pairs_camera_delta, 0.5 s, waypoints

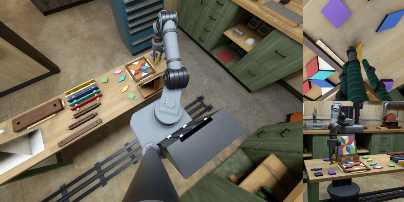R 52 -411 990, 0 36 93, 81 -55 21, 45. Base. Camera 839, 0 -36 -93

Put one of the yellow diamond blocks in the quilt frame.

position x=-138 y=+15 z=-4 rotation rx=+0.0 ry=-9.6 rz=-24.0 grip=-6 | base forward=+0 left=+0 turn_left=+0.0
